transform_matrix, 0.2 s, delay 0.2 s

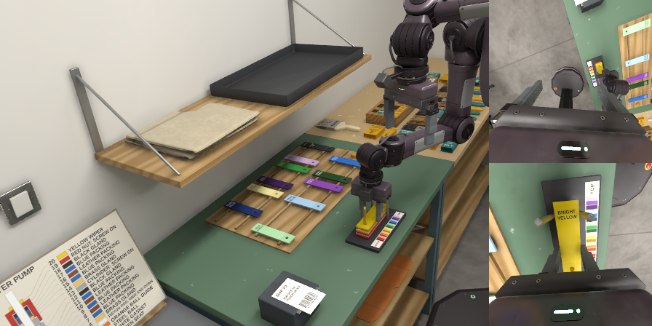R 439 -213 61, 0 0 -100, -42 91 0, 39. L 512 -5 446, 0 0 -100, 0 -100 0, 110. Base. Camera 1224 687 909, -35 -81 -47, -88 45 -13
right matrix: -0.908 -0.420 -0.004 0.439 -0.420 0.908 0.001 -0.213 0.003 0.002 -1.000 0.061; gripper: 0.039
left matrix: 1.000 -0.001 -0.002 0.512 -0.001 -1.000 0.002 -0.005 -0.002 -0.002 -1.000 0.446; gripper: 0.110
base: 0.000 0.000 0.000

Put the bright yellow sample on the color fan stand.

right matrix: -0.908 -0.420 -0.002 0.439 -0.420 0.908 0.002 -0.213 0.002 0.002 -1.000 0.061; gripper: 0.054
left matrix: 1.000 -0.001 -0.003 0.512 -0.001 -1.000 0.002 -0.005 -0.003 -0.002 -1.000 0.446
